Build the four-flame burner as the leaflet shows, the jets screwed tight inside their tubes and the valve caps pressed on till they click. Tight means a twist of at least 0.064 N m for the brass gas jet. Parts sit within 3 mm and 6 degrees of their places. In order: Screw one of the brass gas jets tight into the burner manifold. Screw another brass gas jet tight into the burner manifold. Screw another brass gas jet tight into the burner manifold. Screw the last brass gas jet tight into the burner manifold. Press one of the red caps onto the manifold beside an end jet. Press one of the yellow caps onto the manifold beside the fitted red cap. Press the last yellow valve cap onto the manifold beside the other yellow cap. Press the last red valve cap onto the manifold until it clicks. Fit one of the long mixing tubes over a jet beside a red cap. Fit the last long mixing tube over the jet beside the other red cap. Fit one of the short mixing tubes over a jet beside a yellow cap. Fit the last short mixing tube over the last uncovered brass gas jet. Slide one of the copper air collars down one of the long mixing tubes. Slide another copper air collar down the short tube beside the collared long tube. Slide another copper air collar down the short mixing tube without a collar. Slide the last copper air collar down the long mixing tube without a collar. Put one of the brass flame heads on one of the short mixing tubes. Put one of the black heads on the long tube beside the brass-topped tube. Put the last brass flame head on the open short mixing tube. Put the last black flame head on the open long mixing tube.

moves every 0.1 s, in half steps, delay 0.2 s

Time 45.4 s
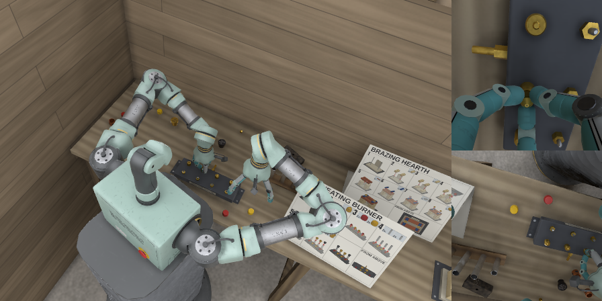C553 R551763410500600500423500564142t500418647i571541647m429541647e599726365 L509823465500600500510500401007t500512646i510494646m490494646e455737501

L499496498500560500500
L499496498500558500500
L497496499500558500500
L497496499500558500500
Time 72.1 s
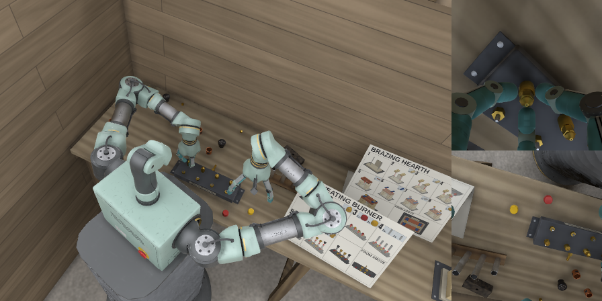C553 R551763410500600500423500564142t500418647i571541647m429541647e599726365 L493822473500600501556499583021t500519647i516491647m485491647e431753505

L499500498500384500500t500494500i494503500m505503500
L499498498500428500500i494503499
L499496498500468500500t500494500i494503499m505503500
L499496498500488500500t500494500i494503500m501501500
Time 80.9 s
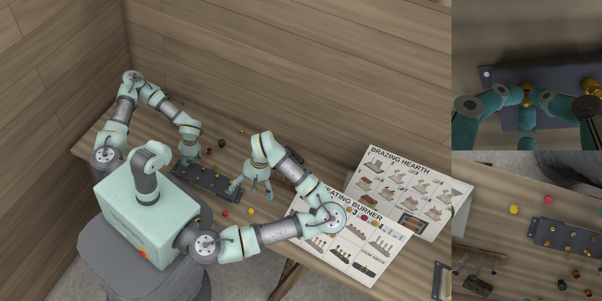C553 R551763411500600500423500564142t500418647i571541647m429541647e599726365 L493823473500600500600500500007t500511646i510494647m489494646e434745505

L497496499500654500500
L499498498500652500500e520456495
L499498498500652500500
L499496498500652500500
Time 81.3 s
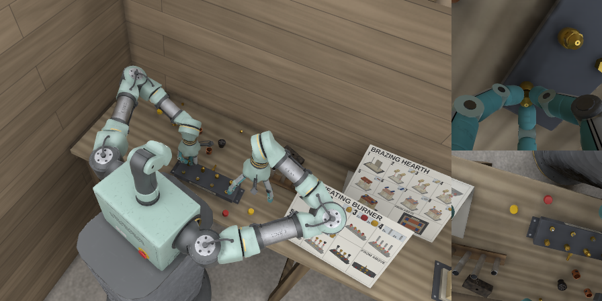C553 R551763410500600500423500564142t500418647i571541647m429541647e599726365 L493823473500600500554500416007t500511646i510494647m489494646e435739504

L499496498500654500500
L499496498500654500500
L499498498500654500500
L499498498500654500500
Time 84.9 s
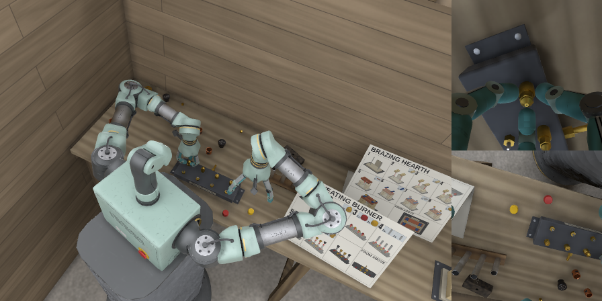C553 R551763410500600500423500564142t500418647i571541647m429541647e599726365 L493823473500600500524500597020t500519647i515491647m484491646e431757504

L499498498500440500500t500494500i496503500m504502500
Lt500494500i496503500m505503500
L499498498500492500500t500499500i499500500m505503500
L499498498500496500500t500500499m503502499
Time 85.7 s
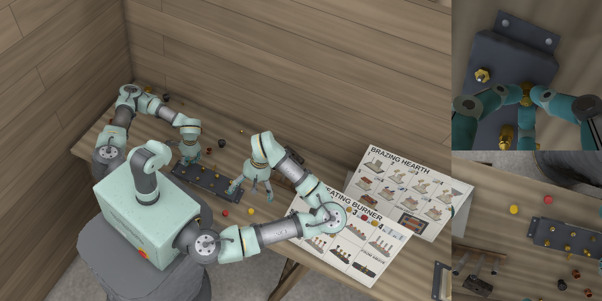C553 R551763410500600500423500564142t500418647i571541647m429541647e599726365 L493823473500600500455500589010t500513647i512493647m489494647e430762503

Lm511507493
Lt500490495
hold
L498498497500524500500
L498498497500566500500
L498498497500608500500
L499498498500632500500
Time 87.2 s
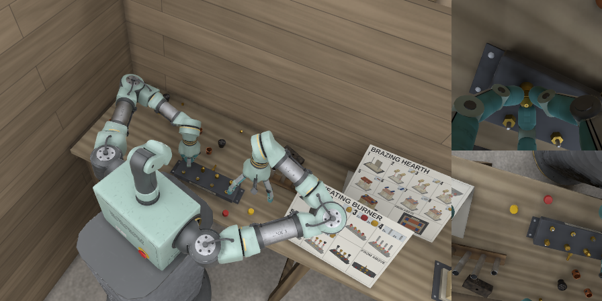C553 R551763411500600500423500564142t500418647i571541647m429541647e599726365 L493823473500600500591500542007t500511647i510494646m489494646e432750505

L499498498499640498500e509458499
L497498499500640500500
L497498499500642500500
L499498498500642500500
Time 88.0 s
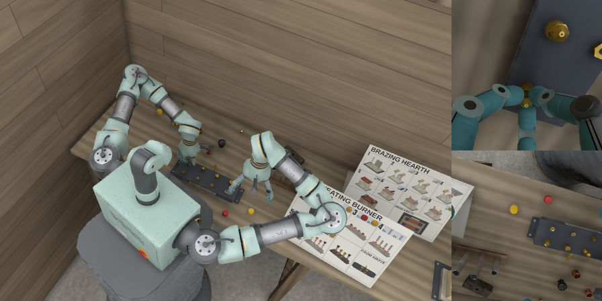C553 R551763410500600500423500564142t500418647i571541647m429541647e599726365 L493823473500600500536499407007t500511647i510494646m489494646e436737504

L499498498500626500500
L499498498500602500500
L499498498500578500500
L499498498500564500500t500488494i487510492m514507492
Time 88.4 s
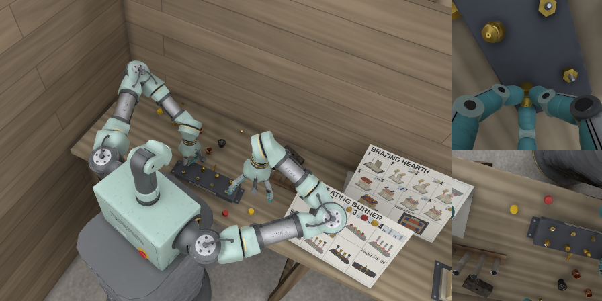C553 R551763410500600500423500564142t500418647i571541647m429541647e599726365 L493823473500600499461499408007t500511647i510494646m489494646e439731503

L499498498500560500500t500490495i490509494m512505494
L499498498500558500500e511482496
L499498498500558500500e508490498
L500498500500558500500i490510493e503502501
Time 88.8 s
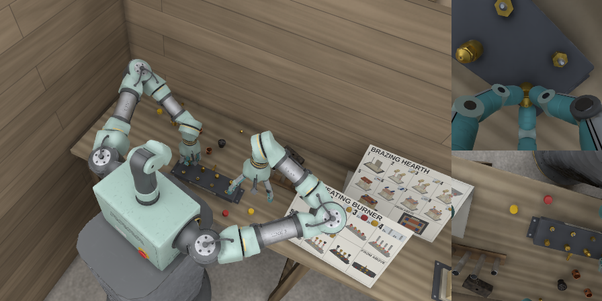C553 R551763410500600500423500564142t500418647i571541647m429541647e599726365 L493823473499600499429499430008t500511647i510494647m489494646e441728502

L499498498500558500500t500489494i489511492m514505493
L498498501500558500500t500487493i488512491m516505491
L497498499502548499500t500486492i487513490m518505490
L498498501502532499500i487514490m519505490
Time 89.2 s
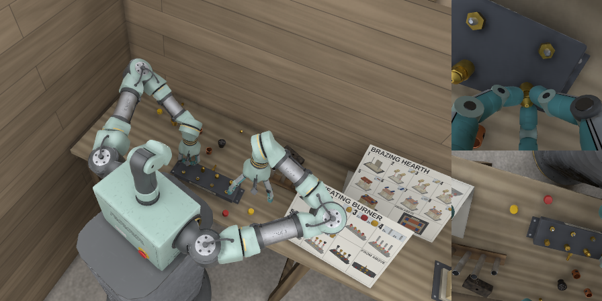C553 R551763410500600500423500563142t500418647i571541647m429541647e599726365 L493823473499600499410499457008t500512647i509493646m488495647e441728502

hold
Lt500486493i487515490
hold
hold
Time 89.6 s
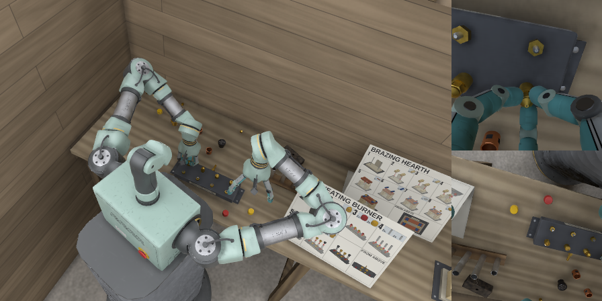C553 R551763410500600500423500564142t500418647i571541647m429541647e599726365 L493823473499600500403499474008t500511647i509493646m488495646e442726502

Lt500493497i493508496m510502496
L500496500t500500499i499500500m501500500
Lt500501500i501499500m499499500
Lt500502500i502499500m498498500
Lt500503499i503499499m497498499
Lt500506499i506498499m495496499
Lt500506499i505498500m497497500
Lt500503500i504499500
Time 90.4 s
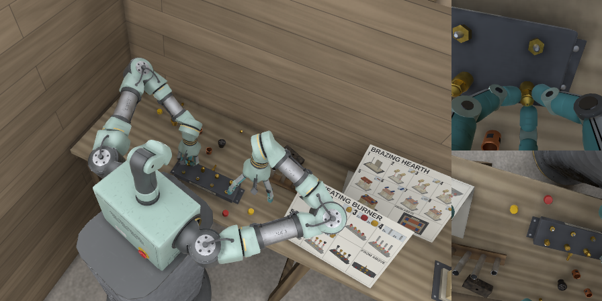C553 R551763410500600500423500564142t500418647i571541647m429541647e599726365 L493823473499600500403500474013t500515647i511491647m486494647e442726502

hold
Lm500499500
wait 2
L496484498
L496470498t500503500i503499500m497498500
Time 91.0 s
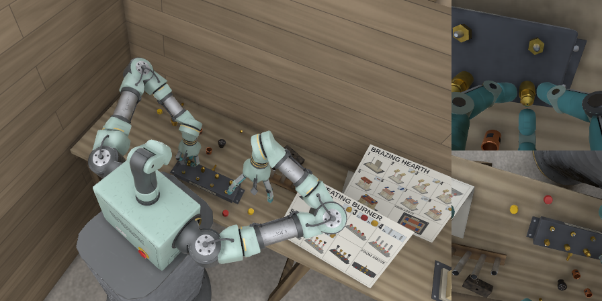C553 R551763410500600500423500564142t500418647i571541647m429541647e599726365 L493823473500600500403500474023t500520646i517490646m483491646e442726502

L498450497
L499438498
L499440498499500498500
L499452498
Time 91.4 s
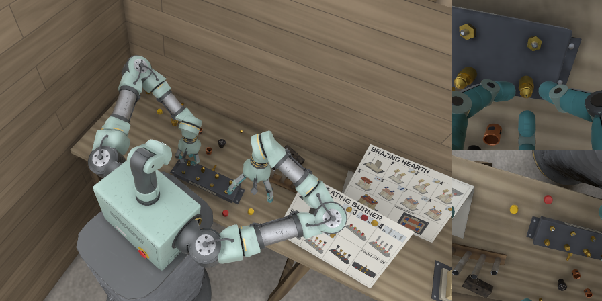C553 R551763411500600500423500564142t500418647i571541647m429541647e599726365 L493818473500600500403500474028t500523647i519489646m481489646e441723501

L498470497
hold
hold
hold
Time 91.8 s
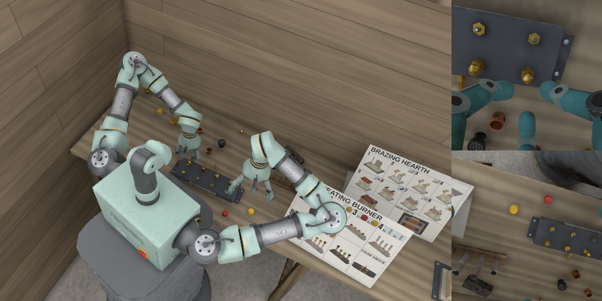C553 R551763410500600500423500564142t500418647i571541647m429541647e599726365 L493811473500600500403500474029t500523647i519489646m480489646e438718500

B500500499
B498498490
B495494473
B492490454
B490488441
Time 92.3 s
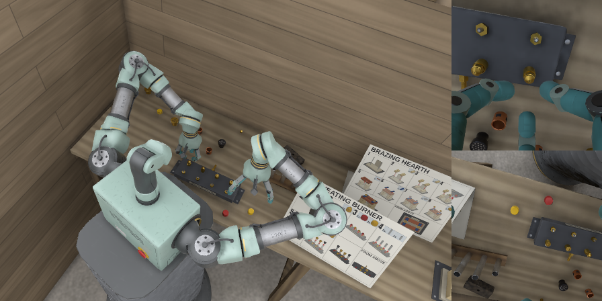C553 R551763409500600500424500565142t500418647i571541647m429541647e599726364 L495811472500600499403500476029t500523647i519489646m480489646e439718500

B489486435
B489487438
B491489448
B494493465
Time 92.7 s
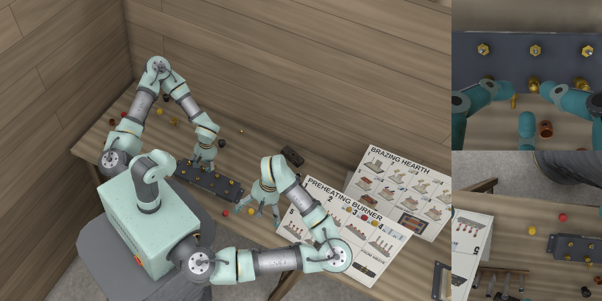C553 R558763387500600500435500576142t500418647i571541647m429541647e597726337 L512810458500600500400500492029t500523647i520489646m480489646e459718497

B498496482
B501498485
B504498472
B505496454
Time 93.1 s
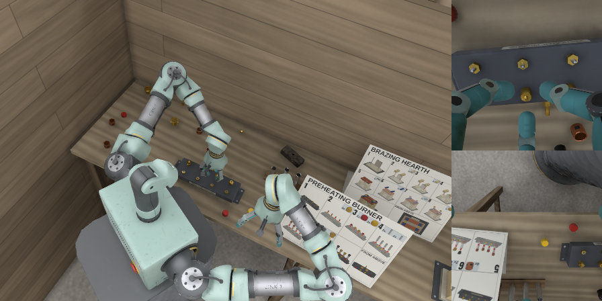C553 R559763375500600500442500582142t500418647i571541647m429541647e594726320 L520810450500600500400500501029t500523647i520489646m480489646e474718492

B507495441
B507494435
B507494438
B505495449
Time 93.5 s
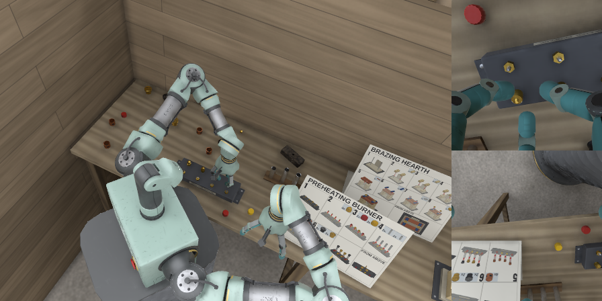C553 R563763363500600500454500589142t500418647i571541647m429541647e591726305 L534811443500600499401500514029t500523647i520489646m480489646e491718490

B503497467
hold
hold
hold
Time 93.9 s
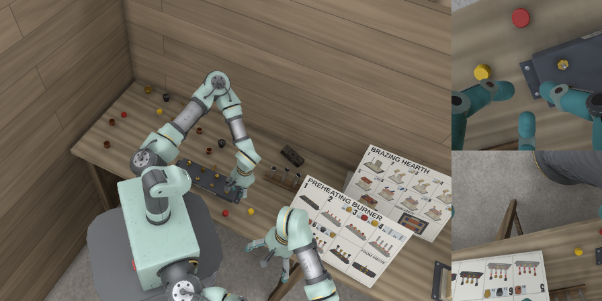C553 R566763349500600500465499594142t500418647i571541647m429541647e584726287 L547810432500600500404500526029t500523647i520489646m480489646e512718485

hold
hold
hold
hold
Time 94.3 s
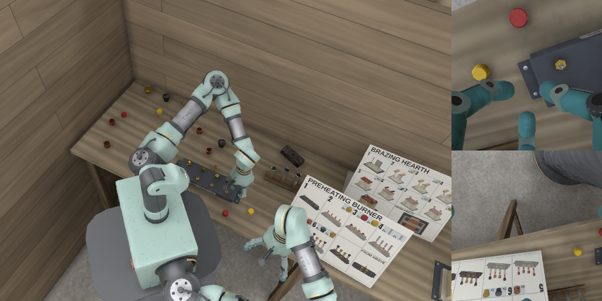C553 R565763350500600500465500594142t500418647i571541647m429541647e584726287 L546811433500600499404500526029t500523647i520489646m480489646e512718485

hold
hold
L497498501
hold
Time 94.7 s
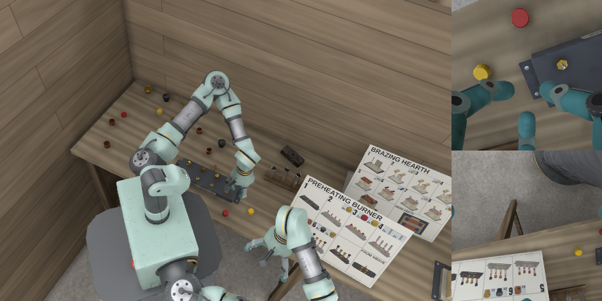C553 R565763350500600500465500594142t500418647i571541647m429541647e584726287 L546811433500600500404500526029t500523647i520489646m480489646e512718485

hold
L499498518500492500500
L501500539500484500500
L505502574501470498500
L509504599503460499500
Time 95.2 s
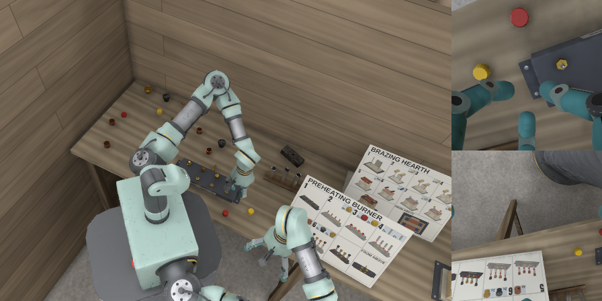C553 R565763350500600500465500594142t500418647i571541647m429541647e584726287 L547811433500600500403500526029t500523647i520489646m480489646e512718485

L510506620504450497500
L512506630504446497500e430534548
L512508633504444497500e431542546
L511508635504444497500e441536536
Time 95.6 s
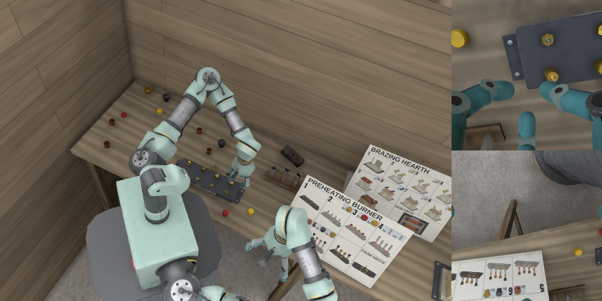C553 R565763350500600500465500594142t500418647i571541647m429541647e584726287 L548811445500600500400500509029t500523647i520489646m480489646e503720491

L511510635504444497500e453530526
L512508633504444497500e457536524
L512510633504444497500
L511512632502444497500
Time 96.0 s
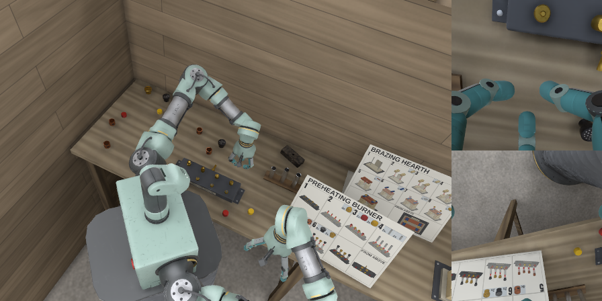C553 R565763350500600500465500594142t500418647i571541647m429541647e584726287 L550813471501600502404502473029t500523647i520489646m480489646e492726498

L511512635502444497500
L512514633503444495500
L512516633505446496500
L512520630505446496500
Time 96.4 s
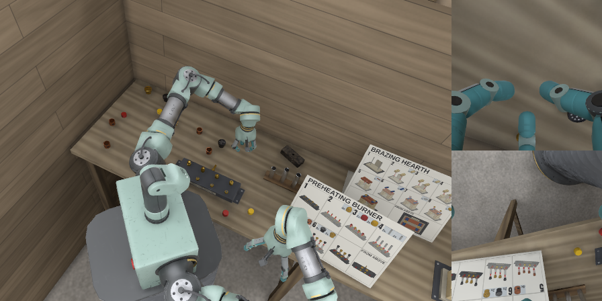C553 R565763350500600500465500594142t500418647i571541647m429541647e584726287 L553816493502600503418503443029t500523647i520489646m480489646e486731501

L510524625503448495500
L512530613503450495500
L508532587502458497500
L504532558502470497500
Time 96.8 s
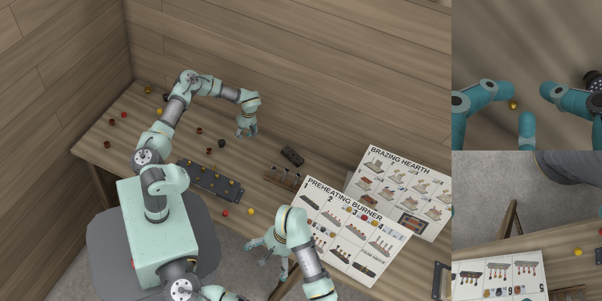C553 R565763350500600500465500594142t500418647i571541647m429541647e584726287 L555819516502600505440506421029t500523647i520489646m480489646e488736501

L500520528502482497500
hold
L498498499503498499500
hold
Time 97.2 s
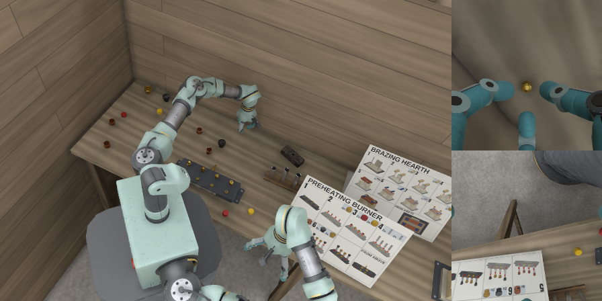C553 R565763351500600500465500594142t500418647i571541647m429541647e584726287 L556825528503600506456506410029t500523647i520489646m480489646e492742500

L499496497
hold
L497502501t500498500i499501500m502501500
L493512508t500495498i494503498m506503498
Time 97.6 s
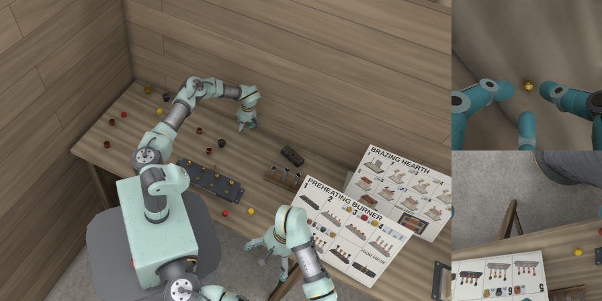C553 R565763350500600500465500594142t500418647i571541647m429541647e584726287 L556825529503600507458508410029t500523647i520489646m480489646e492742500

L489526512t500499500i499500500m501500500
L488540514t500496499i495502498m505502498
L491544509t500500501i500500501m501500500
L495540504t500497499i496503498m505503498
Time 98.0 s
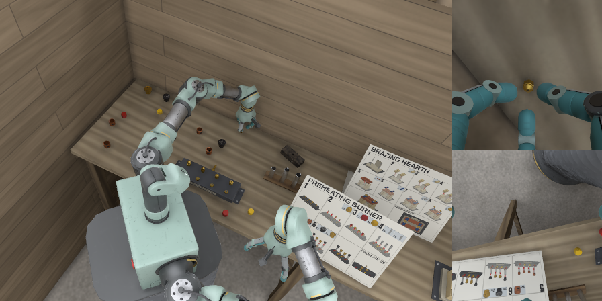C553 R565763350500600500465500594142t500418647i571541647m429541647e584726287 L556827530503600507458508410022t500520646i516490645m483490646e493743500

L498528499t500502501i502499502m497499502
L497516496
hold
hold
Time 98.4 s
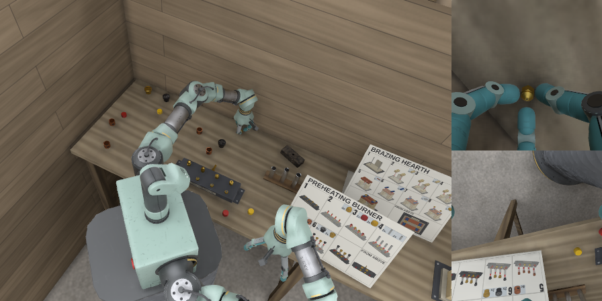C553 R565763350500600500465500594142t500418647i571541647m429541647e584726287 L555835532503600507458507410018t500518646i515492645m486492645e494748500

Lt500496500i495503500m505503500
hold
Lt500496500i495503499
Lt500496500i495503499m505503499
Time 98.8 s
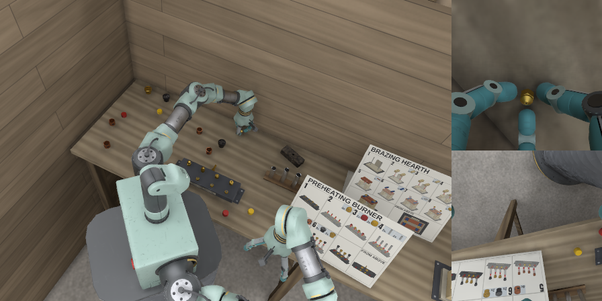C553 R565763350500600500465500594142t500418647i571541647m429541647e584726287 L555836532503600507458508410022t500519646i516491647m483490647e494749500

Lt500496501i495503500m505503500
Lt500501500i499500499m501501499
Lt500497498i495503497m505503497
Lt500494496i491505494m509505494
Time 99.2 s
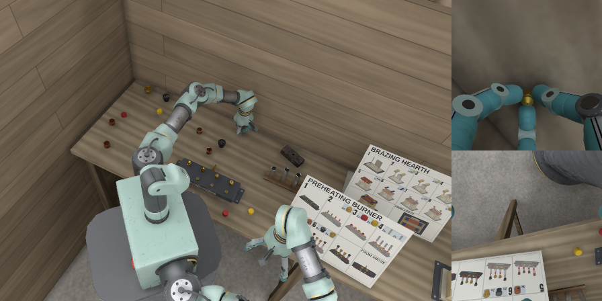C553 R565763350500600500465500594142t500418647i571541647m429541647e584726287 L555836532503600507458508410011t500514647i511494647m488493647e494748500

Lt500492496i489506494m511506494
hold
Lm509506495
hold
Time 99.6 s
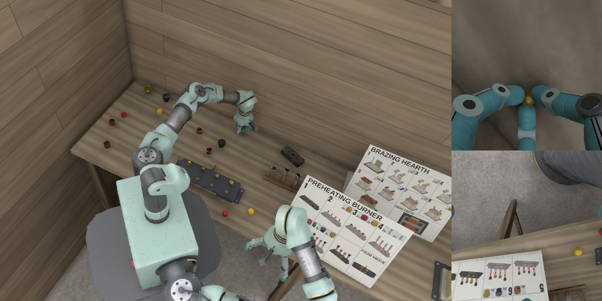C553 R565763350500600500465500594142t500418647i571541647m429541647e584726287 L555836532503600507458508410009t500514646i510495646m489494646e494749500

hold
hold
hold
L498494495
hold
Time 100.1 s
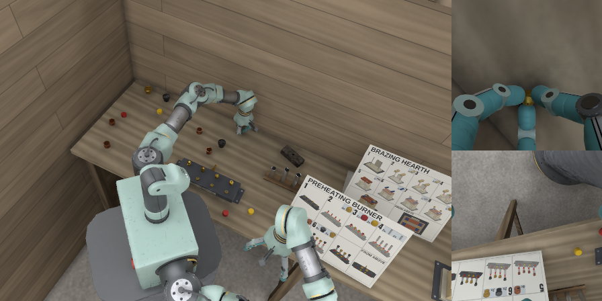C553 R565763350500600500465500594142t500418647i571541647m429541647e584726287 L555836532503600507458508410008t500514646i510495646m490494646e494749500

hold
hold
L499480497500498500500
L498464495500494500500
L496452482498478499500
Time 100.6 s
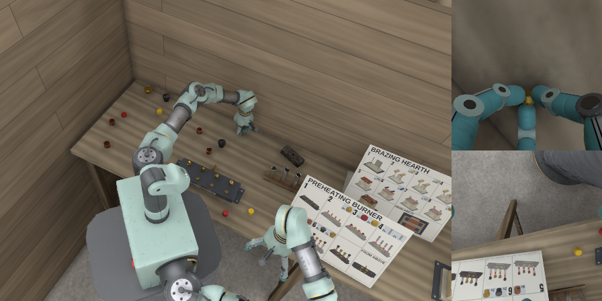C553 R565763350500600500465500594142t500418647i571541647m429541647e584726287 L555836531503600507458508410008t500514646i510495646m490494646e494748500

L492450466497456498500
L487456445495436497500i490504495m508507495
L485460432495424497500
L486466423494418499500
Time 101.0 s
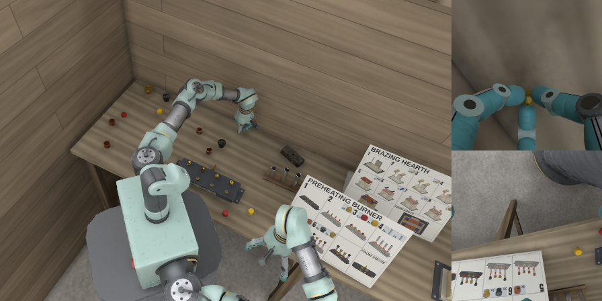C553 R565763350500600500465500594142t500418647i571541647m429541647e584726287 L555830529503600506467507406008t500514646i510495646m490494646e492744501

L485468420494416499500
L484472418494414499500e485478503
L485474416496414500500
L485476416496414500500
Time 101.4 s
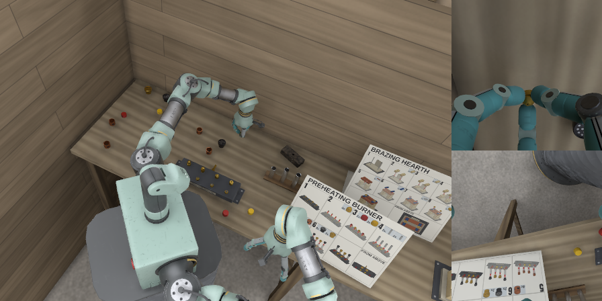C553 R565763350500600500465500594142t500418647i571541647m429541647e584726287 L553825519502600505506505400008t500514646i510495646m489495646e486740502

L483476415495414502500
L483478417496414500500
L483480417495414502500
L484480418496414503500
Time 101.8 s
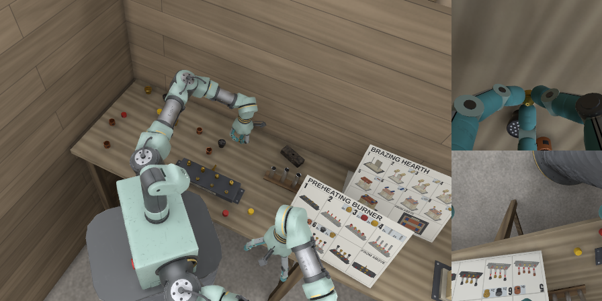C553 R565763350500600500465500594142t500418647i571541647m429541647e584726287 L551821506501600503553502415008t500514646i510495646m489495646e483737503

L485480416496414503500
L485482416496414503500
L483484415496416503500
L483486415496416503500
